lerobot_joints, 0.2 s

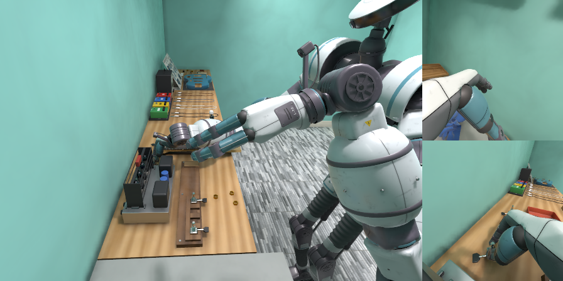R joints 47 23 -27 86 -10 -94 111, 825 -332 40, 43 4 -90, 8 -100 0, 1, tips 21 42 154, 25 72 156, 8 54 93. L joints 51 40 2 133 36 -94 90, 660 298 506, 60 -57 -56, -71 -70 -5, 119, tips 21 14 152, 30 -130 154, 6 -130 154. Torso joints 523. Base. Camera 764 724 738, -18 -85 -49, -98 19 3
{"right_j1.pos": 47.5, "right_j2.pos": 23.0, "right_j3.pos": -26.9, "right_j4.pos": 86.3, "right_j5.pos": -9.7, "right_j6.pos": -93.7, "right_j7.pos": 110.9, "right_grip.pos": 1, "right_thumb_x.pos": 21.5, "right_thumb_y.pos": 41.6, "right_thumb_z.pos": 153.9, "right_index_x.pos": 24.6, "right_index_y.pos": 71.9, "right_index_z.pos": 155.9, "right_middle_x.pos": 8.0, "right_middle_y.pos": 54.3, "right_middle_z.pos": 92.8, "left_j1.pos": 50.8, "left_j2.pos": 40.3, "left_j3.pos": 1.7, "left_j4.pos": 133.4, "left_j5.pos": 36.4, "left_j6.pos": -94.4, "left_j7.pos": 90.3, "left_grip.pos": 100, "left_thumb_x.pos": 21.4, "left_thumb_y.pos": 13.5, "left_thumb_z.pos": 151.9, "left_index_x.pos": 29.9, "left_index_y.pos": -129.6, "left_index_z.pos": 153.6, "left_middle_x.pos": 5.8, "left_middle_y.pos": -130.1, "left_middle_z.pos": 154.5, "t1.pos": 523.2, "forward.pos": 0.0, "left.pos": 0.0, "turn_left.pos": 0.0}

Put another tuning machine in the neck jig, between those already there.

{"right_j1.pos": 47.5, "right_j2.pos": 22.9, "right_j3.pos": -26.9, "right_j4.pos": 86.3, "right_j5.pos": -9.7, "right_j6.pos": -93.7, "right_j7.pos": 110.9, "right_grip.pos": 0, "right_thumb_x.pos": 22.0, "right_thumb_y.pos": 47.5, "right_thumb_z.pos": 151.3, "right_index_x.pos": 25.1, "right_index_y.pos": 65.0, "right_index_z.pos": 152.9, "right_middle_x.pos": 8.5, "right_middle_y.pos": 54.3, "right_middle_z.pos": 90.3, "left_j1.pos": 50.8, "left_j2.pos": 40.3, "left_j3.pos": 1.7, "left_j4.pos": 133.4, "left_j5.pos": 36.4, "left_j6.pos": -94.4, "left_j7.pos": 90.3, "left_grip.pos": 100, "left_thumb_x.pos": 21.3, "left_thumb_y.pos": 13.5, "left_thumb_z.pos": 151.9, "left_index_x.pos": 29.9, "left_index_y.pos": -129.5, "left_index_z.pos": 153.6, "left_middle_x.pos": 5.8, "left_middle_y.pos": -130.0, "left_middle_z.pos": 154.5, "t1.pos": 523.2, "forward.pos": 0.0, "left.pos": 0.3, "turn_left.pos": 0.0}
